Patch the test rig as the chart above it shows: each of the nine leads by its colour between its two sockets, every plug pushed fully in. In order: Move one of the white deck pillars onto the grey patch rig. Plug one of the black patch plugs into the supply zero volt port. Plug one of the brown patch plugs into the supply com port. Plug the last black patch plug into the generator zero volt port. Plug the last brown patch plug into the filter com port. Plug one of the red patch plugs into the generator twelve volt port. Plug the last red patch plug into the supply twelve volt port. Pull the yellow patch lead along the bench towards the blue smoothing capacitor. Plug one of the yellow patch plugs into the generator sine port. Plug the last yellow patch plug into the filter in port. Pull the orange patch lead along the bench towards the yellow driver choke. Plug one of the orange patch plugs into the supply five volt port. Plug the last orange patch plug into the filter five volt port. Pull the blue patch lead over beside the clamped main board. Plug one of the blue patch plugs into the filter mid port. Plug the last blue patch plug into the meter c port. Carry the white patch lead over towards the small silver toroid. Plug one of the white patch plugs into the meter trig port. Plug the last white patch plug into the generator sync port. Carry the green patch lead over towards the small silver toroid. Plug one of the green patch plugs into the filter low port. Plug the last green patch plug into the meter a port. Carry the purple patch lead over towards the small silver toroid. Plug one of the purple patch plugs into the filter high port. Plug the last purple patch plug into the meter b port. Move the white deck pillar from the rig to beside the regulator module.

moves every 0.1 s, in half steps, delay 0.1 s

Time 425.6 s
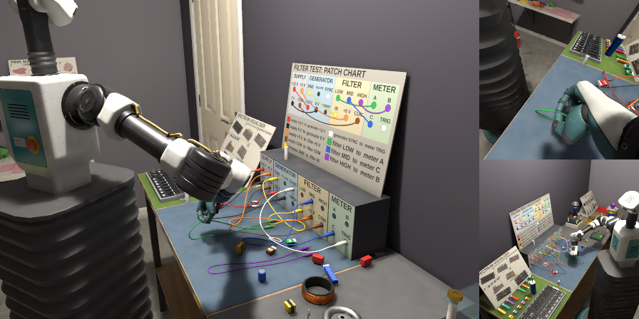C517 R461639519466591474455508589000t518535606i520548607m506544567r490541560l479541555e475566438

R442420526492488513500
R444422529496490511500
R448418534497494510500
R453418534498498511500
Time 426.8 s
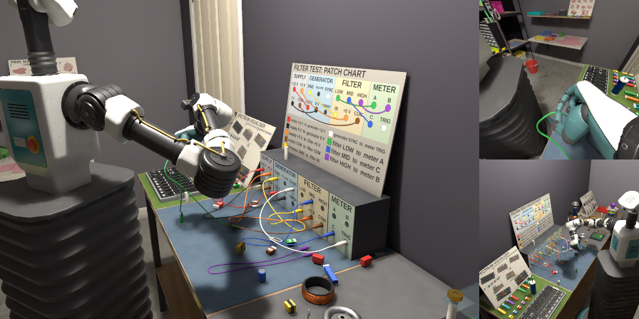C517 R439588536450580468447501585000t518535606i520548607m506543568r490541560l479541555e481572456

R517402517503508488500t500503499
R521404512504510482500i500496497m500501499r500500499l500500499
R525406507506514478500
R525412504508516477500
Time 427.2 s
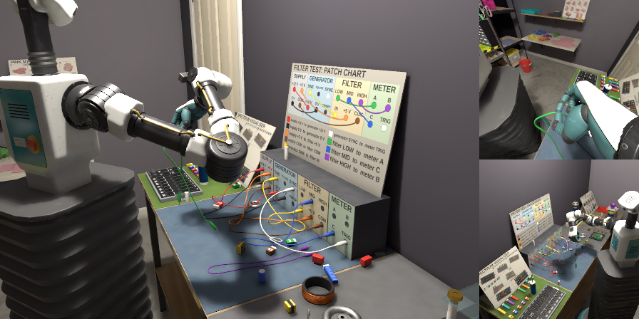C517 R443569540456585472451503587000t518535606i520548607m506544568r490541560l479541555e487565462

R521424502507516480500m500500499
R518438501507514482500
R514452502506512488500
R510464503506508491500i501497498
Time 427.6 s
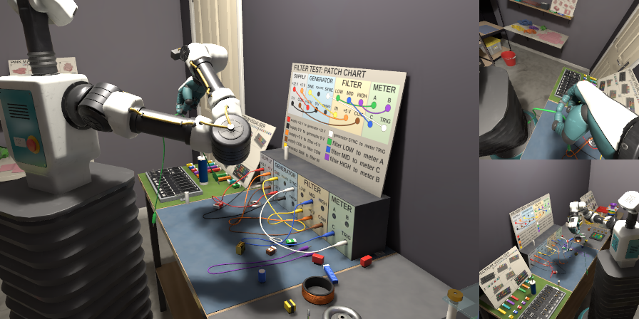C517 R449555540466592481462505592000t517535606i520548607m507544567r490541559l479541554e490555464

R504478502t500502499m500500501
Rr500500501
Rl500500501
hold
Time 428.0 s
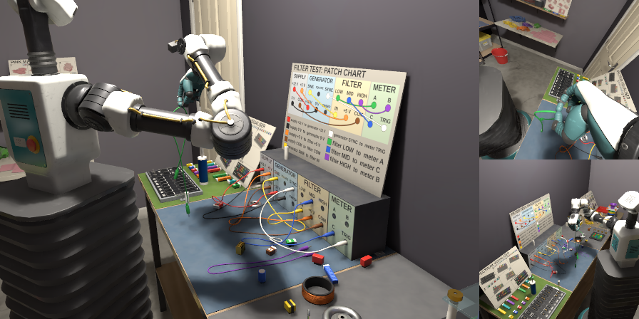C517 R450550540469594485465504594000t518535606i520548607m507544567r490541559l479541554e490552463

hold
Rm500500501
hold
R495498504
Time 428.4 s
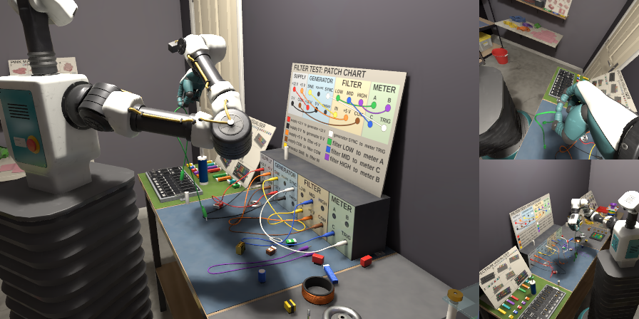C517 R450550540469594485465504594000t518535606i521548607m507544568r490541560l478541555e490552463

hold
hold
hold
hold
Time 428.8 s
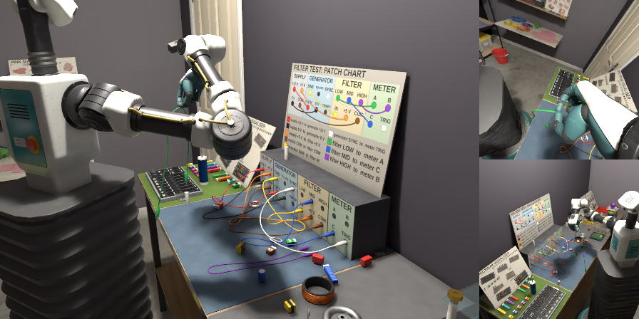C517 R450550540469594485465504594000t518535606i521548607m507544568r490541560l478541555e490552464

hold
hold
hold
hold
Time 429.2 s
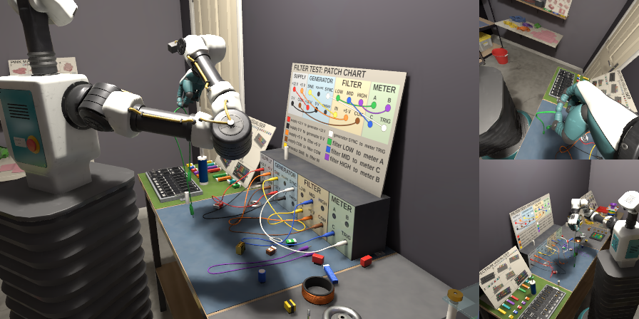C517 R450550540469594485465504594000t518535606i521548607m507544568r490541560l478541555e490552464

hold
hold
hold
hold
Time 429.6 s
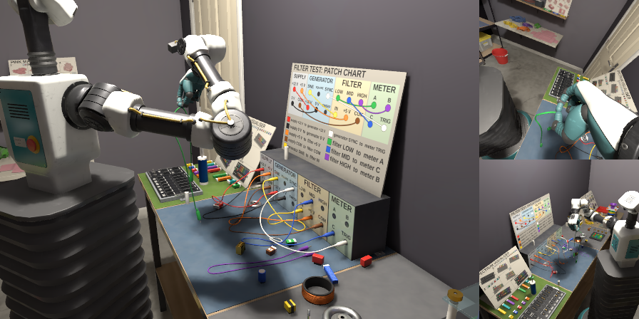C517 R450550540469594485465504594000t518535606i521548607m507544568r490541560l478541555e490552464

hold
hold
hold
hold
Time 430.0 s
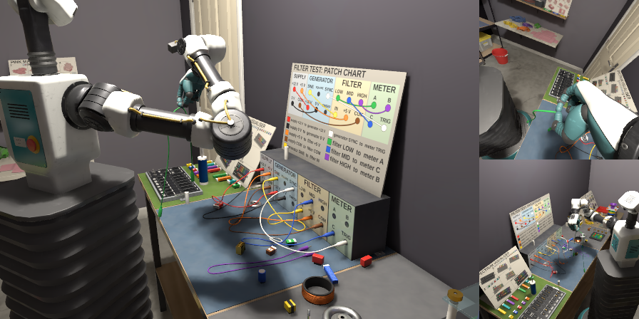C517 R450550540469594485465504594000t518535606i521548607m507544568r490541560l478541555e490552464

hold
hold
hold
hold
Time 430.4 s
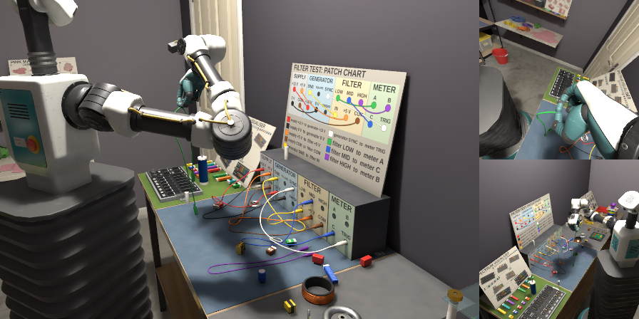C517 R450550540469594485465504594000t518535606i521548607m507544568r490541560l478541555e490552464

hold
hold
hold
hold
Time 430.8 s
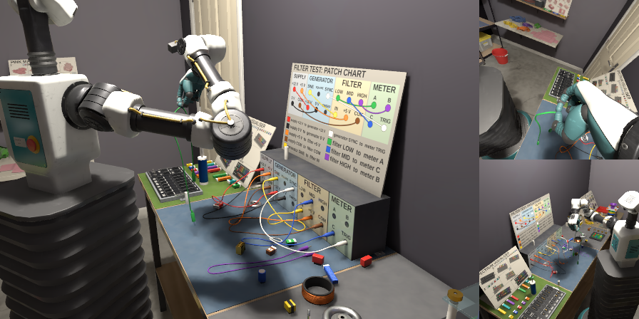C517 R450550540469594485465504594000t518535606i521548607m507544568r490541560l478541555e490552464

hold
hold
hold
hold
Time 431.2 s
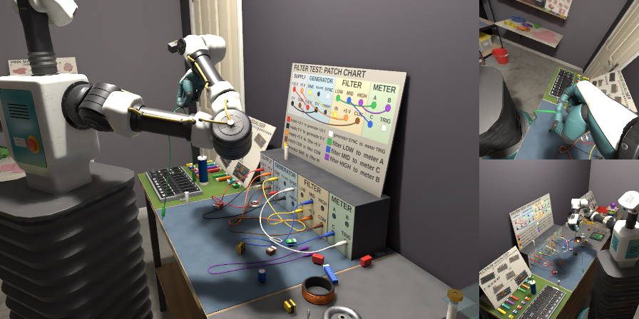C517 R450550540469594485465504594000t518535606i521548607m507544568r490541560l478541555e490552464

hold
hold
hold
hold
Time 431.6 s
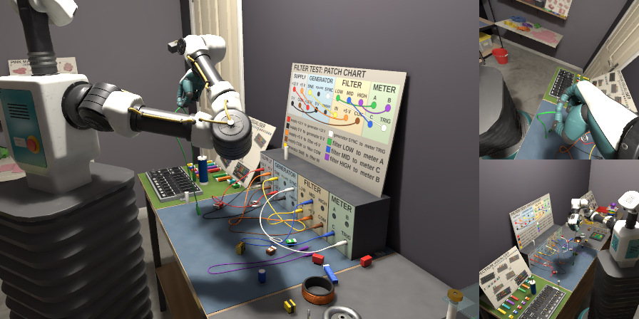C517 R450550540469594485465504594000t518535606i521548607m507544568r490541560l478541555e490552464

hold
hold
hold
hold
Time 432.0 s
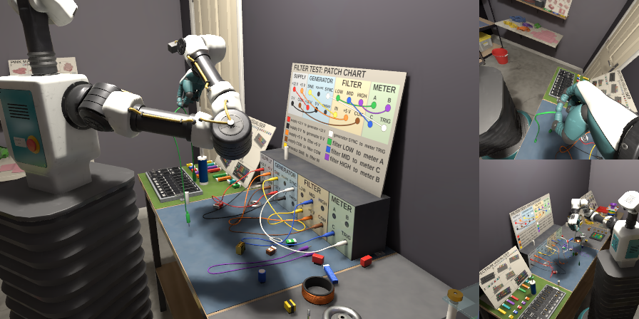C517 R450550540469594485465504594000t518535606i521548607m507544568r490541560l478541555e490552464

hold
hold
hold
hold
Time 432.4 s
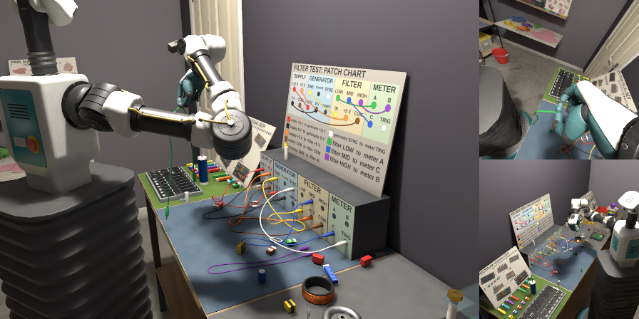C517 R450550540469594485465504594000t518535606i521548607m507544568r490541560l478541555e490552464

hold
hold
hold
hold
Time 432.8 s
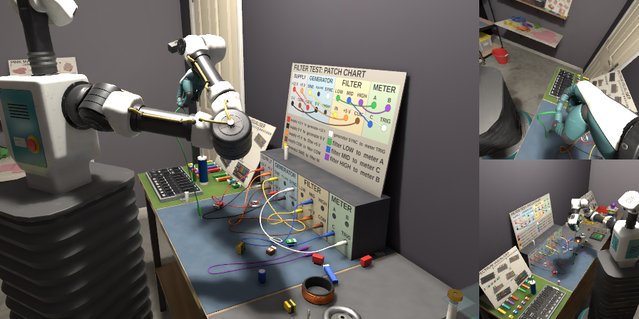C517 R450550540469594485465504594000t518535606i521548607m507544568r490541560l478541555e490552464

hold
hold
hold
hold
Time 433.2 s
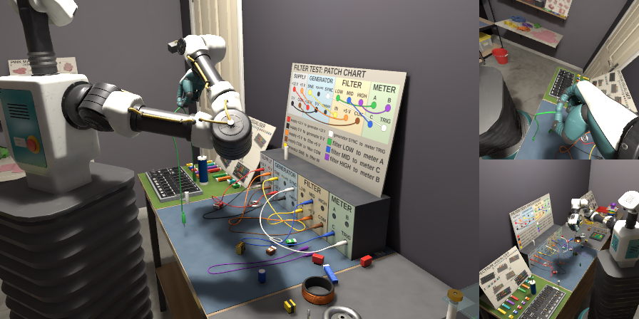C517 R450550540469594485465504594000t518535606i521548607m507544568r490541560l478541555e490552464

hold
hold
hold
hold
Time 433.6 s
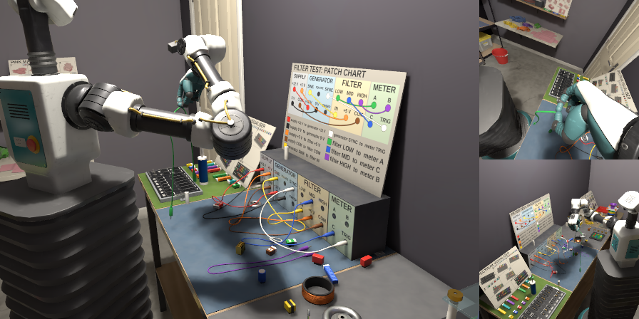C517 R450550540469594485465504594000t518535606i521548607m507544568r490541560l478541555e490552464

hold
hold
hold
hold
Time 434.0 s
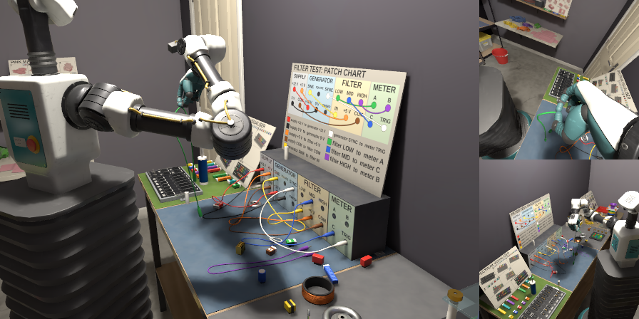C517 R450550540469594485465504594000t518535606i521548607m507544568r490541560l478541555e490552464

hold
hold
hold
hold
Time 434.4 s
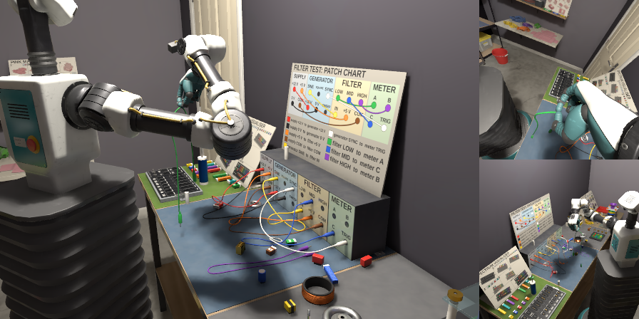C517 R450550540469594485465504594000t518535606i521548607m507544568r490541560l478541555e490552464

hold
hold
hold
hold
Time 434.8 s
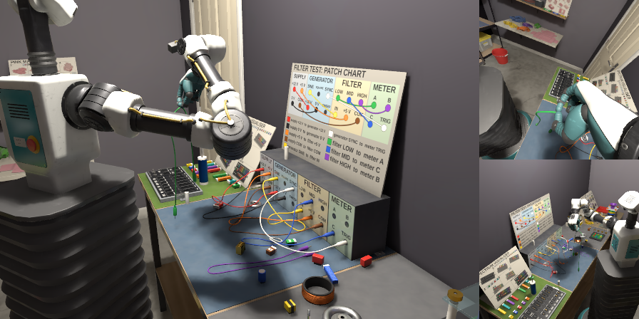C517 R450550540469594485465504594000t518535606i521548607m507544568r490541560l478541555e490552464

hold
hold
hold
hold
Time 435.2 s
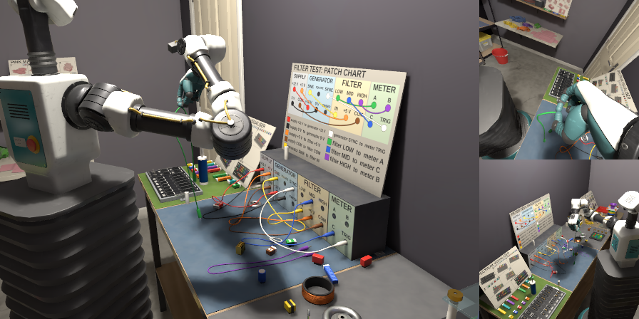C517 R450550540469594485465504594000t518535606i521548607m507544568r490541560l478541555e490552464

hold
hold
hold
hold
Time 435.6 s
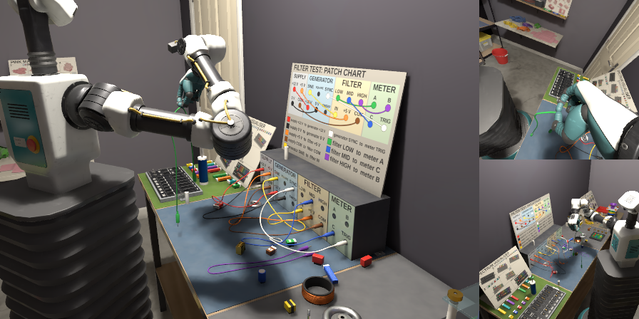C517 R450550540469594485465504594000t518535606i521548607m507544568r490541560l478541555e490552464

hold
hold
hold
hold
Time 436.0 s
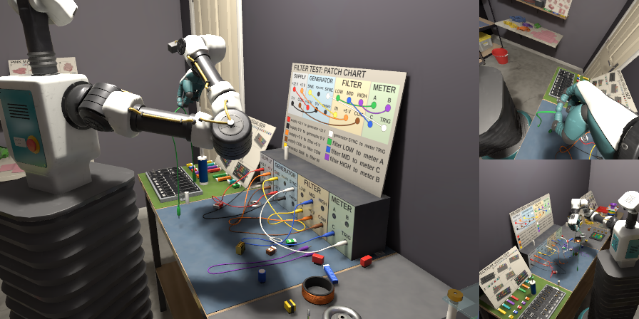C517 R450550540469594485465504594000t518535606i521548607m507544568r490541560l478541555e490552464

hold
hold
hold
hold
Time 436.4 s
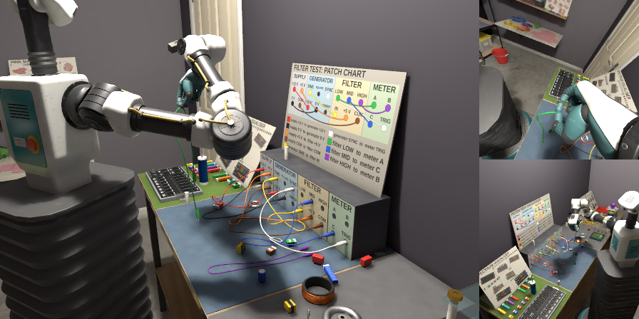C517 R450550540469594485465504594000t518535606i521548607m507544568r490541560l478541555e490552464

hold
hold
hold
hold
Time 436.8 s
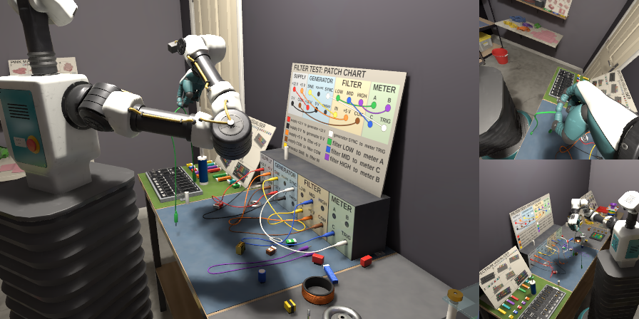C517 R450550540469594485465504594000t518535606i521548607m507544568r490541560l478541555e490552464

hold
hold
hold
hold
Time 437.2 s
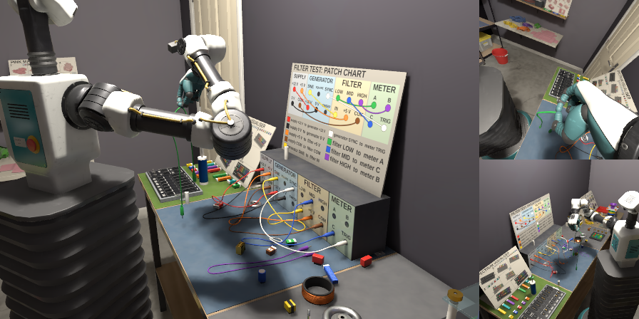C517 R450550540469594485465504594000t518535606i521548607m507544568r490541560l478541555e490552464

hold
R497504510498504501500
R498514514496506501500
R500528517491510502500
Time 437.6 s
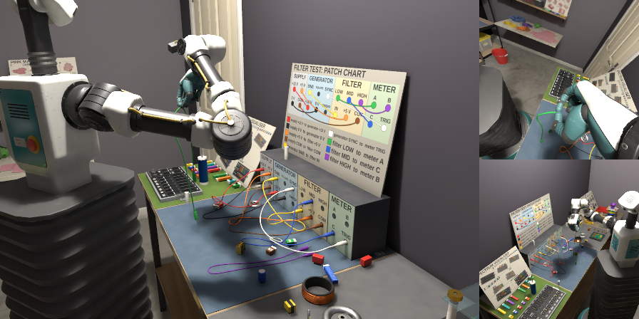C517 R450551540469594485466504594000t518535606i521548607m507544568r490541560l478541555e490553464

R501538519490512503500
R503552520486516505500
R504566519482518506500
R506578515476524505500
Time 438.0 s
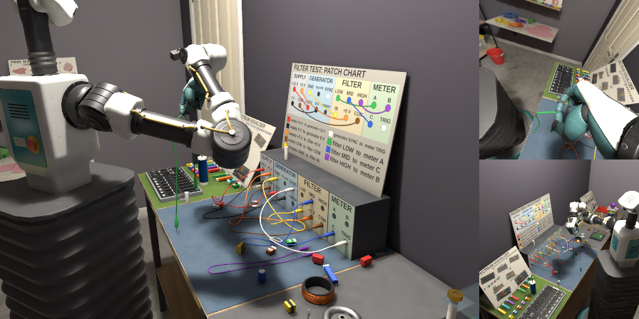C517 R451559543465592481474510596000t518535606i521548607m507544568r490541560l478541555e489561468

R511586512475528503500
R512584506474532502500
R511578502476532501500t500503499
R512570499476534501500m500500499
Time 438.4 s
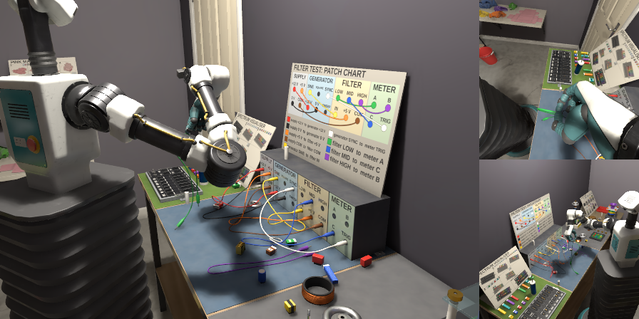C517 R453575545457586473491525596000t518535606i521548607m507544568r490541560l478541555e484574469

R512562499478534501500r500500499l501500499
R514556499480536500500
R514550502483536500500m500500499
R516544501483538500500
